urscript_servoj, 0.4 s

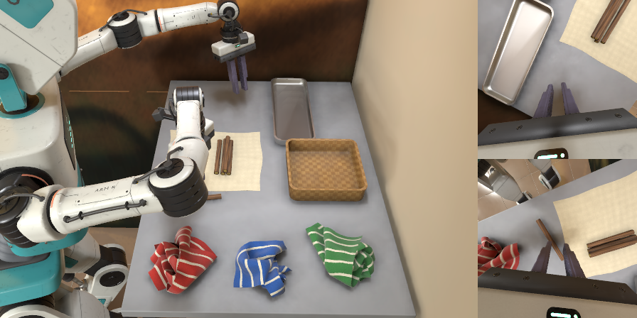R joints 108 23 -102 102 -75 83 -54, 418 -57 61, 0 0 -100, 75 66 0, 31. L joints 96 26 -89 37 -82 90 -63, 657 280 81, 10 -15 -98, -96 -27 -5, 21. Torso joints 302. Base. Camera 249 -898 938, 24 69 -68, 95 -32 0
servoj([1.8864, 0.3937, -1.7724, 1.7800, -1.3016, 1.4417, -0.9473]) # right
rq_move(194) # right
servoj([1.6834, 0.4483, -1.5527, 0.6460, -1.4377, 1.5678, -1.0962]) # left
rq_move(213) # left
set_torso([0.302])
set_base([0.000, 0.000, 0.0000])

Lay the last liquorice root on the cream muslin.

servoj([1.8751, 0.4411, -1.7705, 1.8512, -1.3196, 1.4400, -1.2013]) # right
rq_move(188) # right
servoj([1.6846, 0.4485, -1.5529, 0.6469, -1.4380, 1.5686, -1.0955]) # left
